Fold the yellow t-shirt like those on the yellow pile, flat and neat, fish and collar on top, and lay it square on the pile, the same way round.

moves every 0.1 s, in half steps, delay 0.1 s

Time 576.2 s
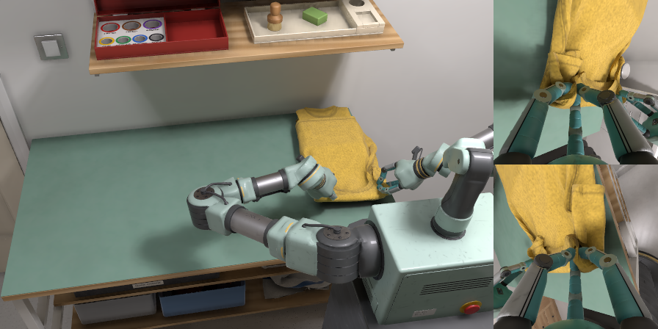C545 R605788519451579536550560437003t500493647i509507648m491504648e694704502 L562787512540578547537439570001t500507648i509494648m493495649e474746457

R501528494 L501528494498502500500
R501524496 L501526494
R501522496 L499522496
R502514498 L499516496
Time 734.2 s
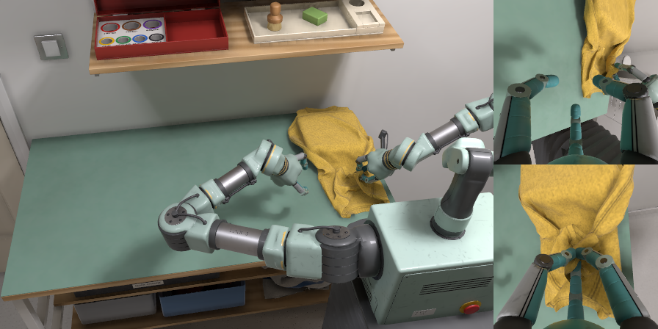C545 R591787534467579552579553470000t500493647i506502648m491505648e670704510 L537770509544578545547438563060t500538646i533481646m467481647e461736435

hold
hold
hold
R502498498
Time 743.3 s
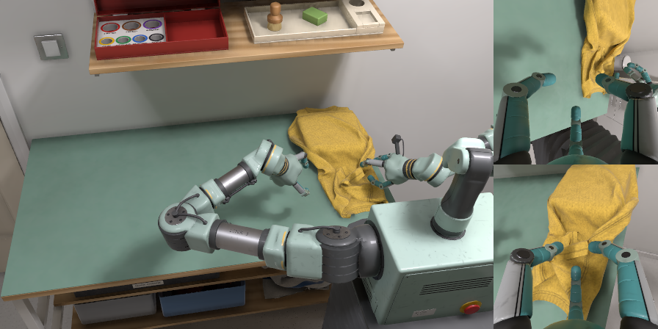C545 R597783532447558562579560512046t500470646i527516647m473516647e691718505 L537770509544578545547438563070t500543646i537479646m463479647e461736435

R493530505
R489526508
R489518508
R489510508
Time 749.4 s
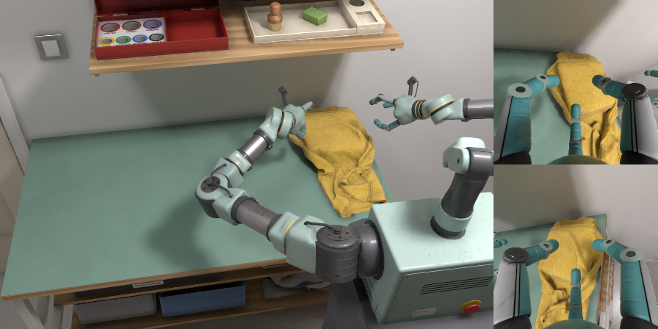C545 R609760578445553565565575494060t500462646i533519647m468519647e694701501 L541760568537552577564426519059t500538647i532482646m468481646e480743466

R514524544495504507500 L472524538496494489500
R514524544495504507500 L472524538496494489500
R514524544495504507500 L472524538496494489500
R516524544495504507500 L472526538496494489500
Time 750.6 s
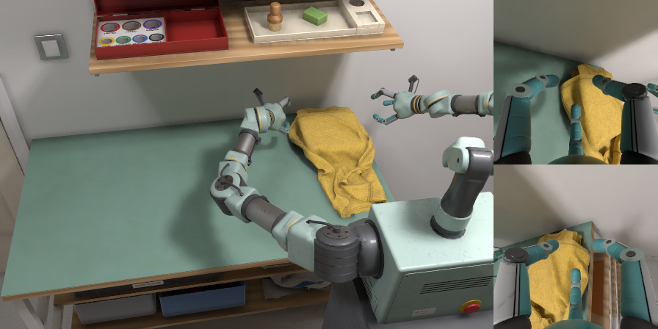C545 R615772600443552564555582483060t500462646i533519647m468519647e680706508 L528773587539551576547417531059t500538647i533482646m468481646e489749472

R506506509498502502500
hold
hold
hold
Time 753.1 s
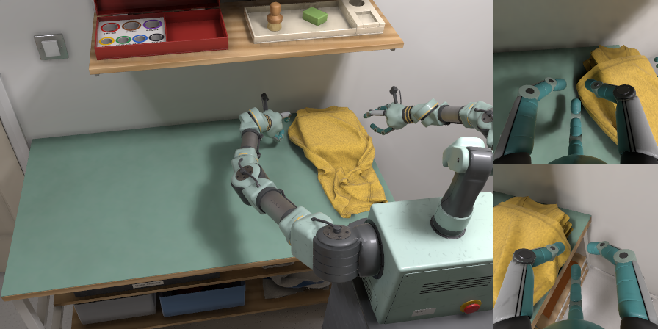C545 R613790604443557559580554526040t500472647i524514647m476514646e671721512 L529790593543560568571431515034t500525647i522487646m479488646e502749482

R491516497508488488500 L506514501501508508500
R493514497508490490500e486534502 L506510501501508508500
R493508497507492493500 L506508499501506506500
R495506497505494493500 L506504497501504504500
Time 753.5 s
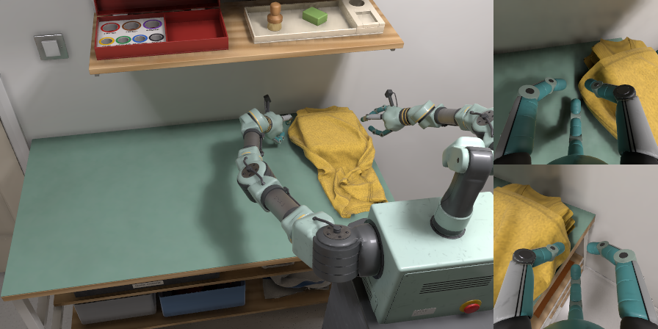C545 R611793604443558558582547534040t500472647i524514647m476514646e668724512 L530793594544561566575435511034t500525647i522487646m479488646e507749484

R497502496503496495500 L505502495
L503498495500502502500
hold
hold
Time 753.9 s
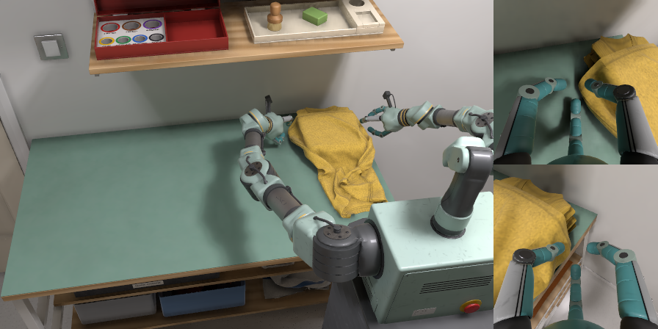C545 R610794604443559557582544536040t500472647i524514647m476514646e668726512 L530794594544562565576436509034t500525647i522487646m479488646e509749485

hold
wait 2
L501494492
R501496496 L502494489
hold
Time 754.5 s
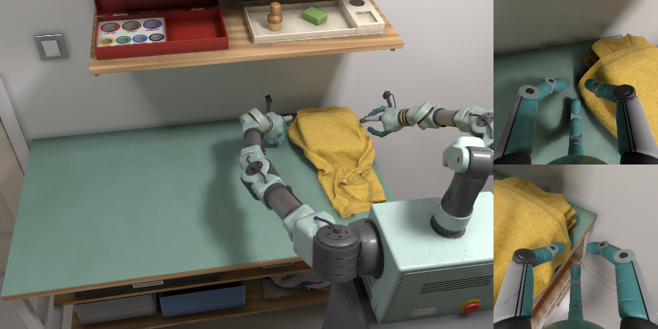C545 R610794604443559557582544536040t500472647i524514647m476514646e668726512 L530794594545562565576436509034t500525647i522487646m479488646e509748486

hold
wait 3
L501498496
L501500496
L503500495
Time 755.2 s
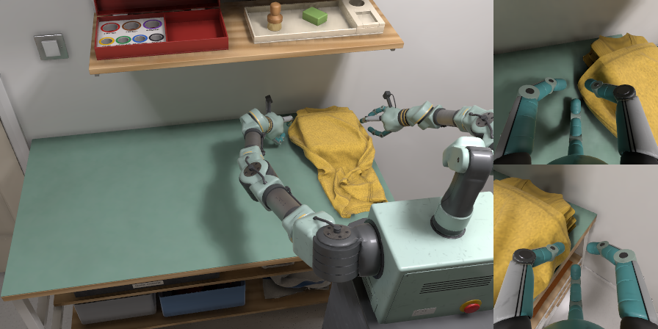C545 R611794604443559557582544536040t500472647i524514647m476514646e668726512 L530794594544562565576436509034t500525647i522487646m479488646e508749485

L503500495500498500500
L503502495
L503502495
L503502495
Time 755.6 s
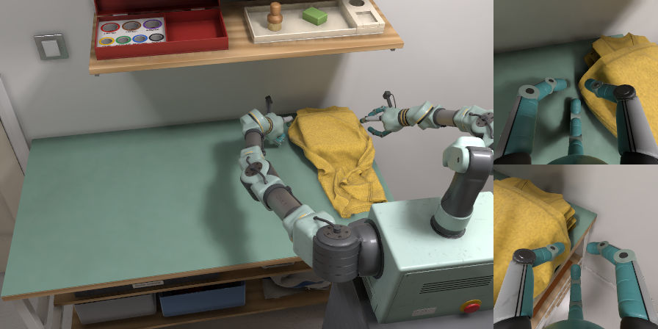C545 R611794604443559557582544536040t500472647i524514647m476514646e668726512 L531795594544562565576436510034t500525647i522487646m479488646e509749485

L503500495
L503500495
L503500495
L503500495
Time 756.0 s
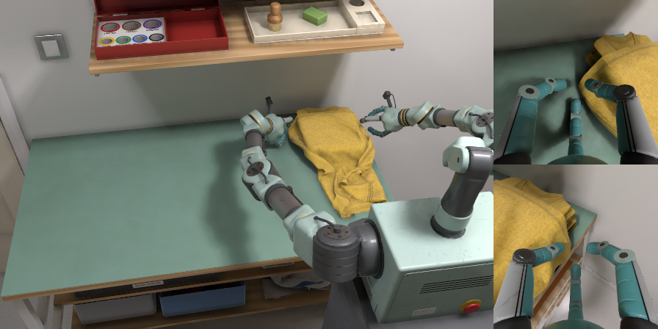C545 R611794604443559557582544536040t500472647i524514647m476514646e668726512 L531796594544562565576436510034t500525647i522487646m479488646e510749486

L503500493
L501500494
L501502494
L501502496
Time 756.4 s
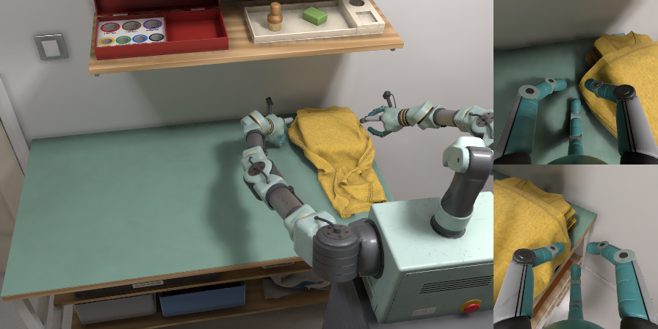C545 R611794604443559557582544536040t500472647i524514647m476514646e668726512 L531796595544562565576436510033t500525647i522487646m479488646e511749486

L503502495
L503496493
Lm499497501
Lm499497501
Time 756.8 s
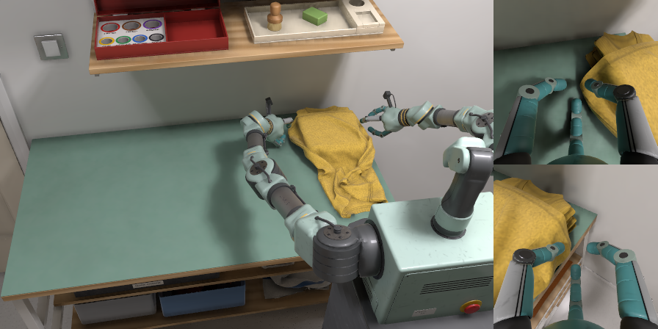C545 R611794604443559557582544536040t500472647i524514647m476514646e668726512 L531797595544562565576436510033t500525647i522487646m479489646e512749487

hold
Lm499497501
hold
L503496493
L504496491
L506494491
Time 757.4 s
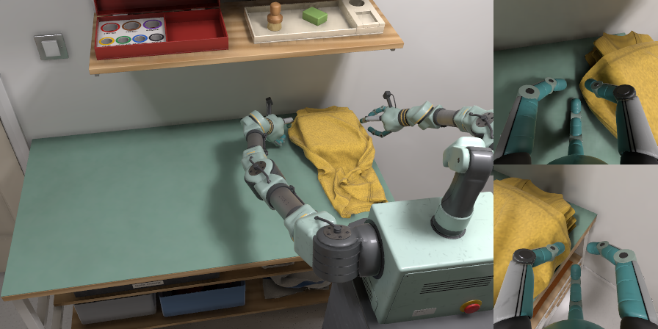C545 R611794604443559557582544536040t500472647i524514647m476514646e668726512 L531797595544562565576436510033t500525647i522487646m479488647e511749486

L510494488
L512494490
L512494490m497499500
L515494493
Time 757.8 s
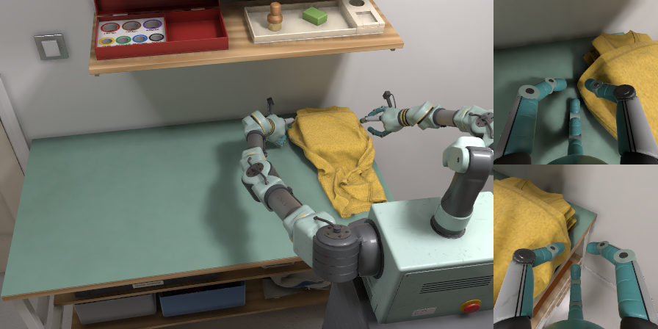C545 R611794604443559557582544536040t500472647i524514647m476514646e668726512 L532796594544562565576436510034t500525647i522487646m479486647e509750485

L513494496
L514496498
L514496499m499501500
L514496499
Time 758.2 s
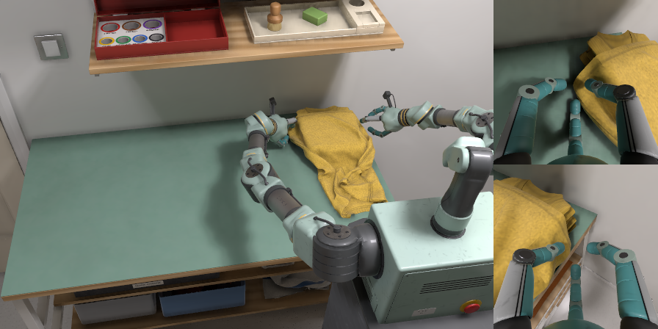C545 R611794604443559557582544536040t500472647i524514647m476514646e668726512 L534796594544562565576436510035t500525647i522487646m477486647e510750485

L514496499
L510496500m500501500
L508496501
L506496499m501501500
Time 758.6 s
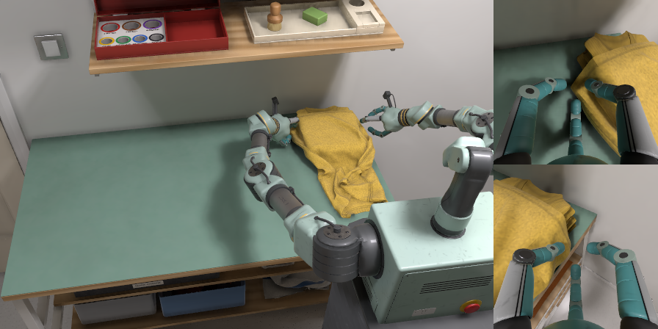C545 R611794604443559557582544536040t500472647i524514647m476514646e668726512 L536796595544562565576436510035t500525647i522487646m477487647e511750486

L506494497m501500500
hold
hold
hold
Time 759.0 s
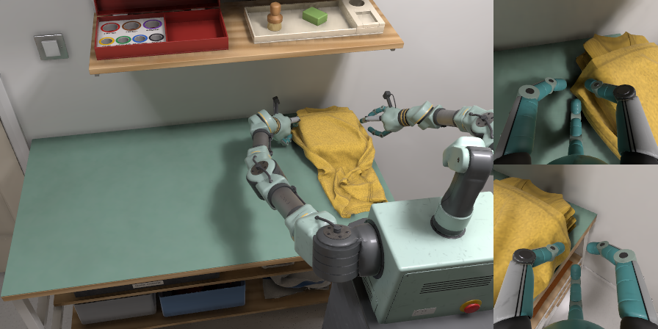C545 R611794604443559557582544536040t500472647i524514647m476514646e668726512 L537796596544562565576436510034t500525647i522487646m478488647e513750487

hold
R497500496 L497496492
R495504497 L493494493
R491508496 L490494492
R491508497 L490494492
R491508497 L490494492
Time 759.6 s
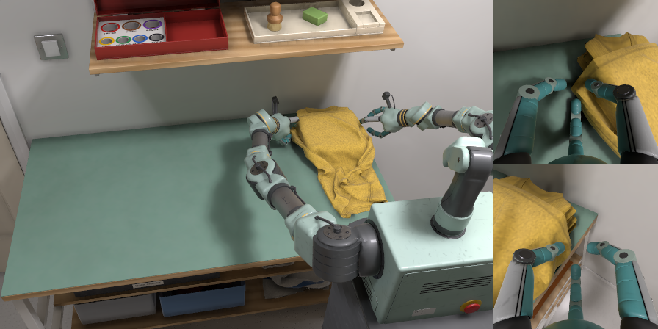C545 R610795604443559557582544536040t500472647i524514647m476514646e667727512 L536796596544562565576436510034t500525647i522487646m478487647e513749487

R491508497 L490494492
R491506496 L493494493
R495504497
R499504496
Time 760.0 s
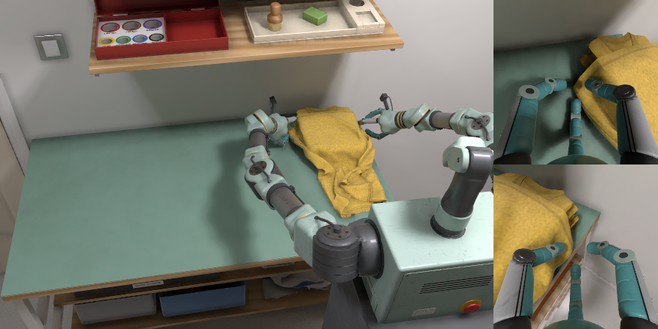C545 R608797604443559557582544536040t500472647i524514647m476514646e666729512 L534796595544562565576436510034t500525647i522487646m478487647e512749486

R501504496
R499506496
R499504496
R499504496
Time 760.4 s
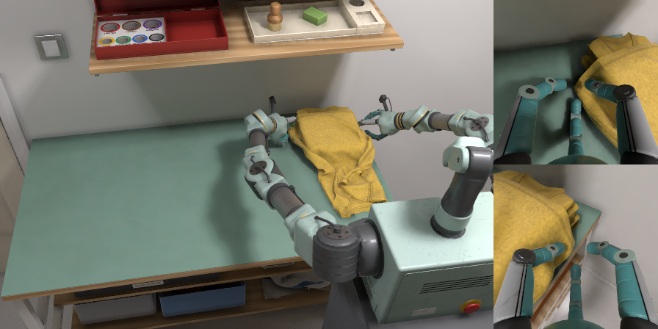C545 R608799604443559557582544536040t500472647i524514647m476514646e665730512 L534796595544562565576436510034t500525647i522487646m478487647e512749487

R499504496
R499504496
R499504496
R499504496
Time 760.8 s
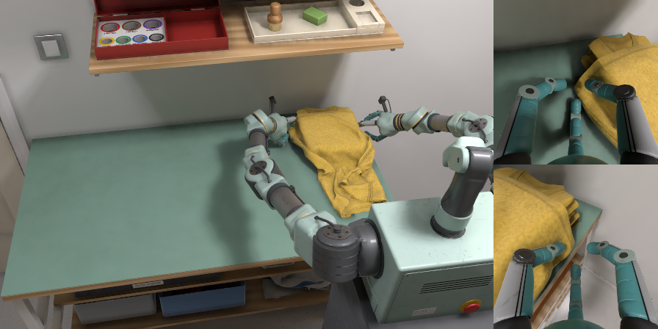C545 R608800605443559557582544536040t500472647i524514647m476514646e664732512 L534796595544562565576436510034t500525647i522487646m478487647e512749487

R499504494
R499504494
R499504494
R499504496
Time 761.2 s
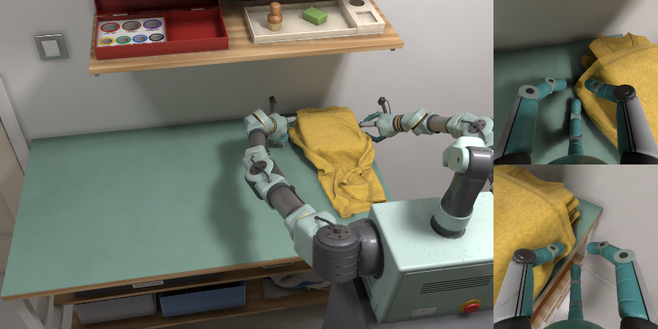C545 R608801604443559557582544536040t500472647i524514647m476514646e664733512 L534796595544562565576436510034t500525647i522487646m478487647e512749487

R499504496
R499504496
R499504496
R499504494
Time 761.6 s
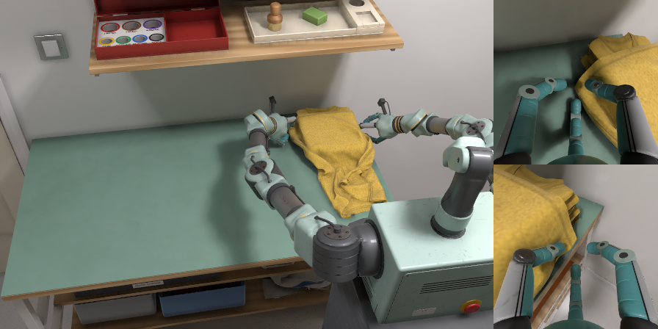C545 R608803604443559557582544536040t500472647i524514647m476514646e664734512 L534796595544562565576436510034t500525647i522487646m478487647e512749487

R499504494
R499504494
hold
hold
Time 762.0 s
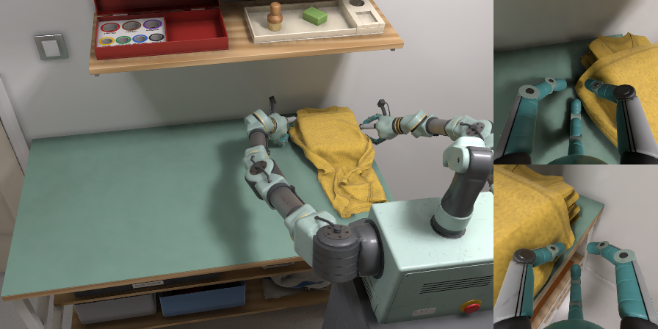C545 R608804604443559557582544536040t500472647i524514647m476514646e663735512 L534796595544562565576436510034t500525647i522487646m478487647e512749487

hold
R499498496
R501500496
R504500497
R504500497502500500500
R506500497
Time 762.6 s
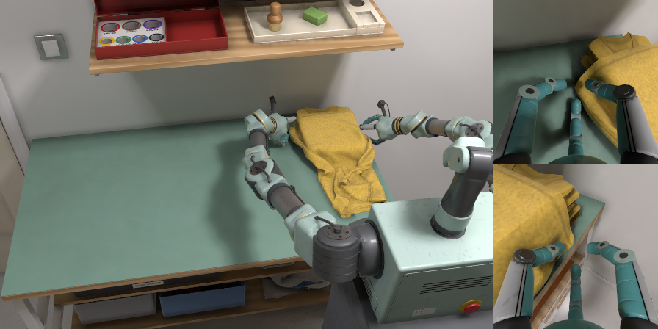C545 R608804604443559557582545536040t500472647i524514647m476514646e663736512 L534796595544562565576436510034t500525647i522487646m478487647e512749487

R506500497
R508500499
R508500499500500500500
L501496494
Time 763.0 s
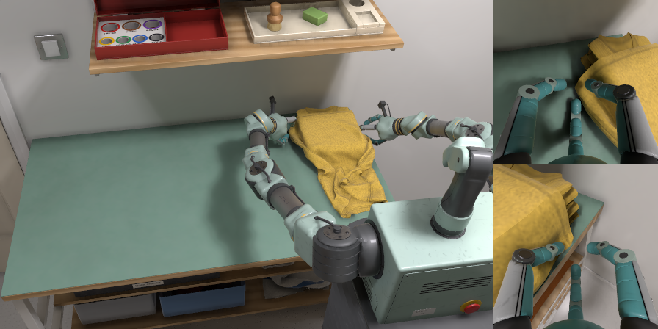C545 R608805605443558557582544537041t500470647i524514647m476514646e664737512 L534796595544562565576436510034t500525647i522487646m478487647e512749487

R506502497t500502499
R506502497t500503499
R508504497
R508504497t500505499
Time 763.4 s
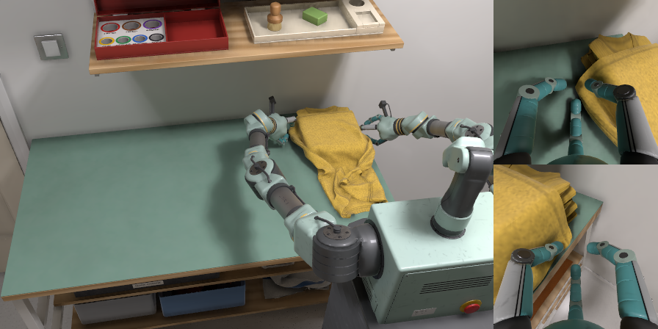C545 R609805605442558557582545537042t500469647i524514647m476514646e664737511 L534796595544562565576436510034t500525647i522487646m478487647e512749487

R509504496
R509504496t500506499
R511506496t500507498
R511506496t500508498
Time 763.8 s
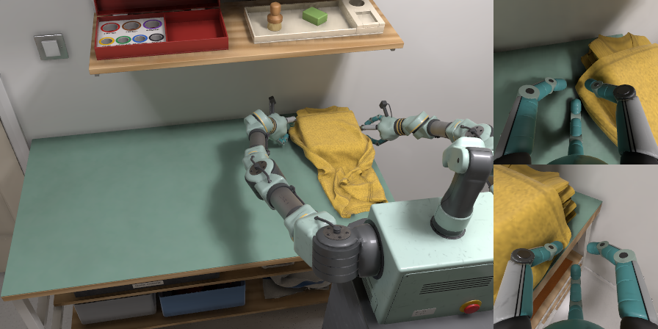C545 R609805605442558557581545537042t500468647i524514647m476514646e664738511 L534796595544562565576436510034t500525647i522487646m478487647e512749487

R512508498
R512508498t500510497
R512508498
R514510498t500511497
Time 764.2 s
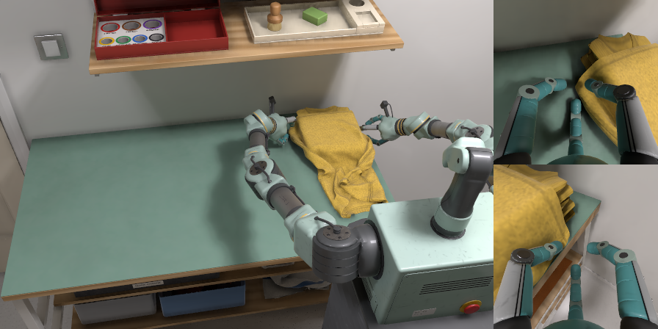C545 R610805605442558557581545537042t500468648i524514647m476514646e664739511 L534796595544562565576436510034t500525647i522487646m478487647e512749487

R514512498t500512497
R516512497
Rt500513496 L503496495500500502500
R516514497t500514496
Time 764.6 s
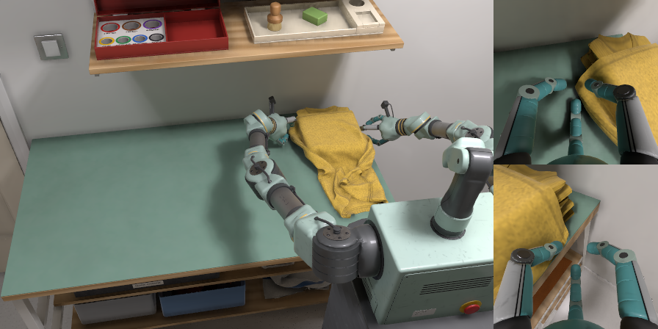C545 R611805605441557557581546537042t500468648i524514647m476514646e664739511 L533796595544562565576436510034t500525647i522487646m478487647e512749487

hold
R513516496t500515496
R513516496t500516495
R516516497
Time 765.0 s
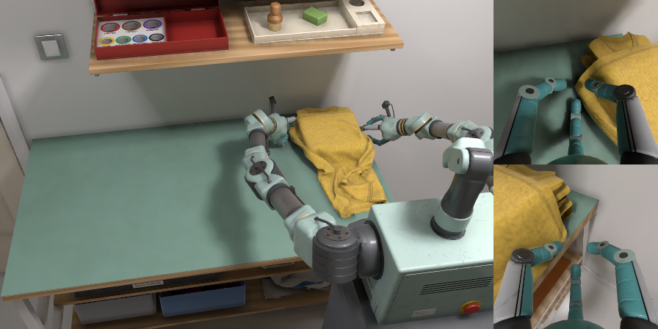C545 R611805605441557557581546537042t500469647i524514647m476514646e664740511 L534796595544562565576436510034t500525647i522487646m478487647e512749487

Rt500516495
R516516497t500517495
Rt500517494
R513518496t500517494
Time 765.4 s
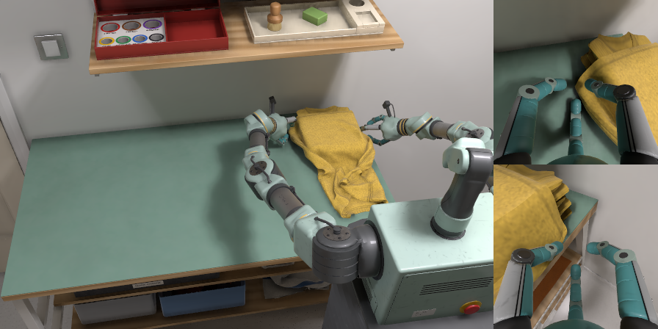C545 R612805605441557557581546537041t500470647i524514647m476514646e664740511 L534796595544562565576436510034t500525647i522487646m478487647e512749487

Rt500517494
hold
hold
R508504497500500498500
R511508494499500494500
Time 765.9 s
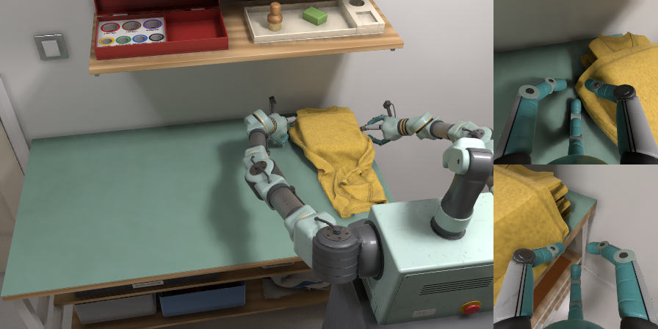C545 R612805606441557557580546537040t500472646i524514647m476514646e664740511 L534796595544562565576436510034t500525647i522487646m478487647e512749487

R513506496
R505486495501500494500t500494503
R503476493t500487505
R501472492t500487505
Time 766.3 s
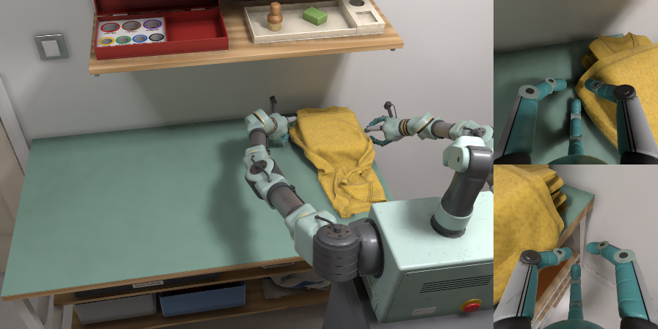C545 R614806606443559557582544537033t500482644i524514647m476514646e665739511 L534796596544562565576436510034t500525647i522487646m478487647e512749487

R499474494500502498500t500493502
R501478494
R499480496500500498500 L501496494
R501484496500500498500
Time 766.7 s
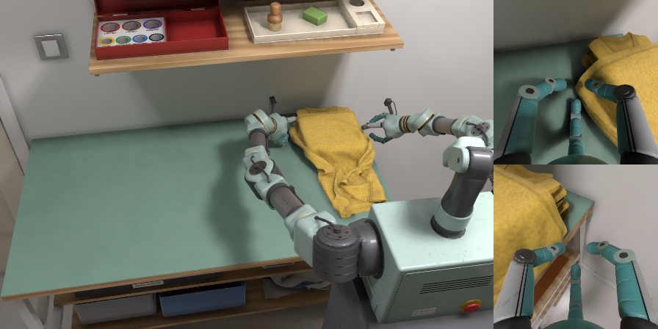C545 R614802605444559557583543536039t500472647i524514647m476514646e667735511 L534796595544562565576436510034t500525647i522487646m478487647e512749486

hold
hold
R501494496
hold
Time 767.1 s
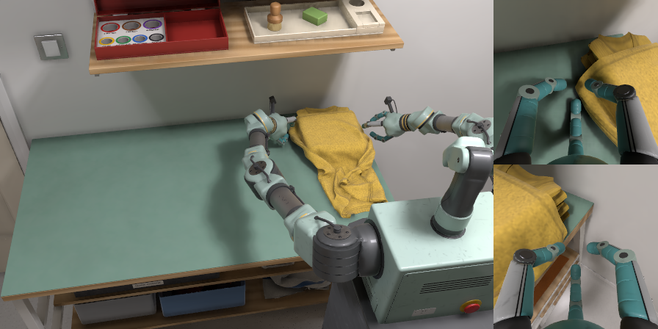C545 R614801605444560557583543536040t500472647i524514647m476514646e667733512 L534796595544562565576436510034t500525647i522487646m478487647e512749486

hold
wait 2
R499496494500502502500
R499498492497506505500
R501498492492510512500
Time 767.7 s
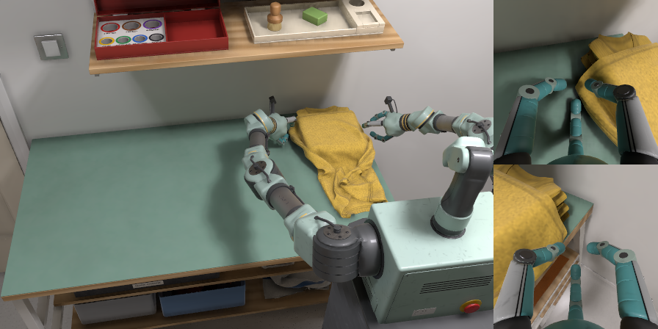C545 R614801605444560558583543536040t500472647i524514647m476514646e667732512 L534796595544562565576436510034t500525647i522487646m478487647e512749486

R500498490487516517500
R500498490485518519500
R498498488482522522500
R498496488482522524500
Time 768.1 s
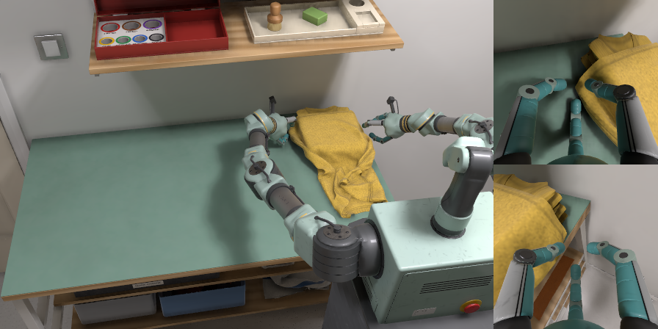C545 R614801604444559558581553525040t500472647i524514647m476514646e669732511 L534796595544562565576436510034t500525647i522487646m478487647e512749486

R498496488480522524500
R498498488482522524500
R496498489482522522500
R496498489483520521500
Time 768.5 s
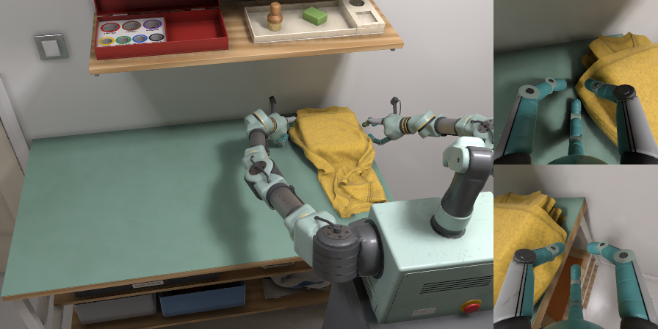C545 R613801603443557559574566507040t500472647i524514647m476514646e670732511 L534796595544562565576436510034t500525647i522487646m478487647e512749486

R494496489483518519500
R494498491485516517500
R492498491486514515500
R493498493490512512500
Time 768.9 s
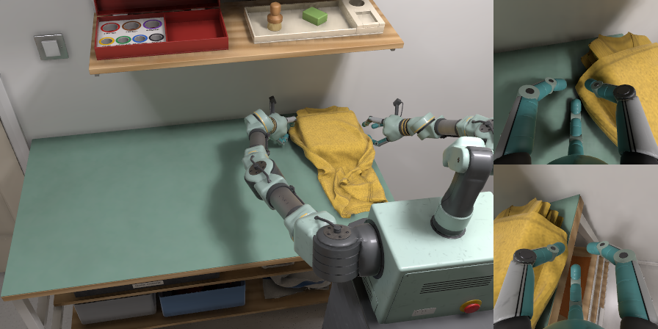C545 R612802602443557560566574492040t500472647i524514647m476514646e672731511 L534796595544562565576436510034t500525647i522487646m478487647e512749486

R495496493492510510500
R495494495495508507500
R497490494
R499488496
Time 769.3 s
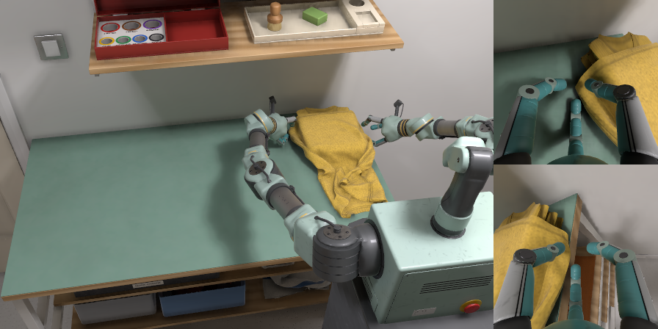C545 R611801601444556560561577485040t500472647i524514647m476514646e672731511 L534796595544562565576436510034t500525647i522487646m478487647e512749486

R501486496
R501486496
R499484496
R499486496
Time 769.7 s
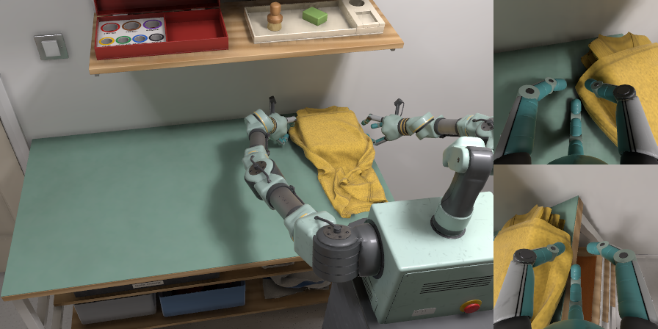C545 R611800601444556561561578485040t500472647i524514647m476514646e672730511 L534796595544562565576436510034t500525647i522487646m478487647e512749486

R499486496
R499488496
R498486498
R498486498
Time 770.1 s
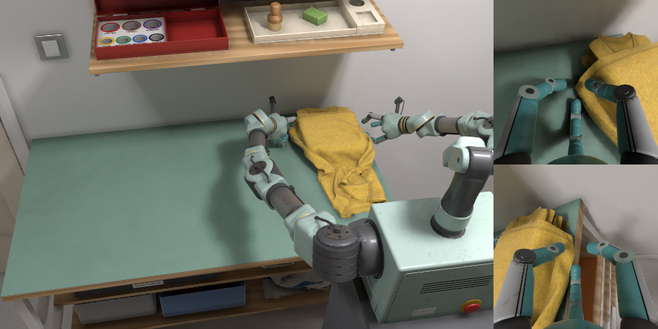C545 R611798601444556561561578485040t500472647i524514647m476514646e672728511 L534796595544562565576436510034t500525647i522487646m478487647e512749486

R494486499
R494488499
R492490499
R492492499
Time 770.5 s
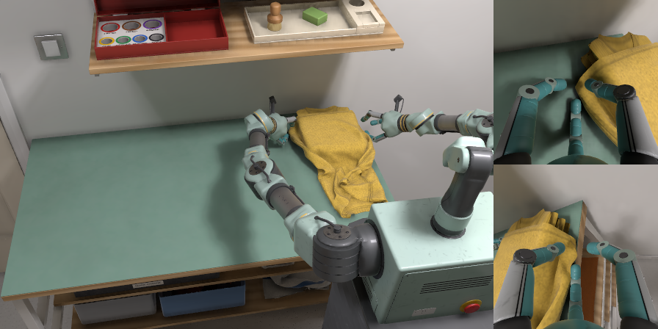C545 R610796602444556561561578485040t500472647i524514647m476514646e672727511 L534796595544562565576436510034t500525647i522487646m478487647e512749486

R492492499
R492492501
R492492503
R492494503
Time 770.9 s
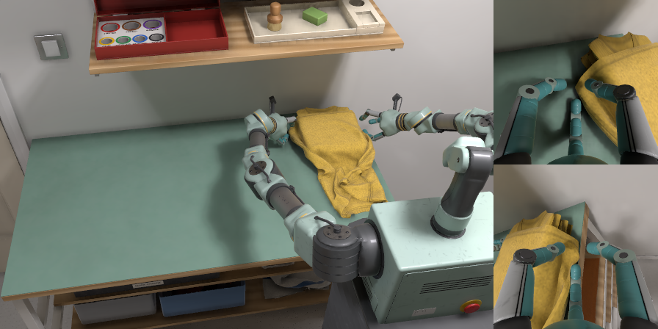C545 R609795602444556561561578485040t500472647i524514647m476514646e670726512 L534796595544562565576436510034t500525647i522487646m478487647e512749486

hold
hold
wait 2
R499498496
R500500498498500500500
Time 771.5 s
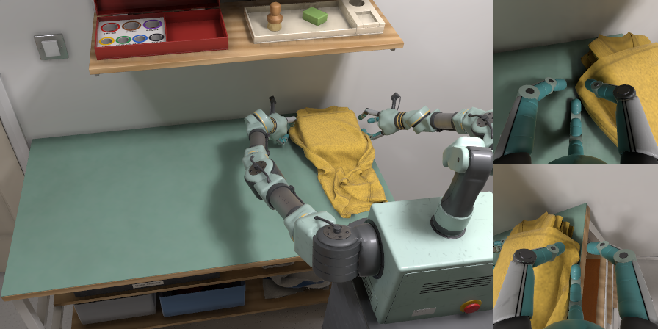C545 R608795603444556561561578485040t500472647i524514647m476514646e668726512 L534796595544562565576436510034t500525647i522487646m478487647e512749486

R498502498
R498504500
R496504499
R496502501
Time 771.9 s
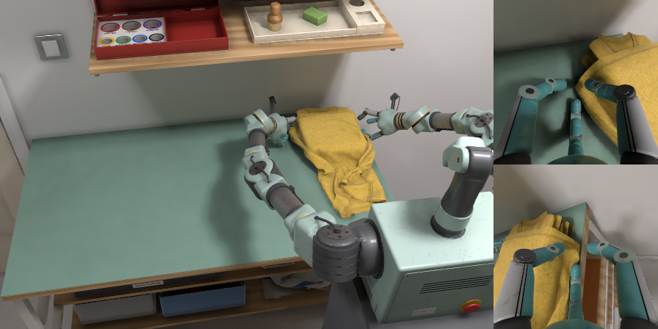C545 R607796603444557560561578484040t500472647i524514647m476514646e667726512 L534796595544562565576436510034t500525647i522487646m478487647e512749486

R494498501
R492498501
R492498501
R492498501
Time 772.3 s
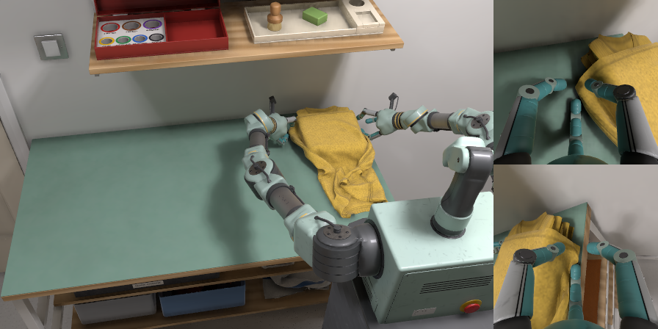C545 R606796604444557560561578484040t500472647i524514647m476514646e665727512 L534796595544562565576436510034t500525647i522487646m478487647e512749486

R494498501
R494496501
hold
hold
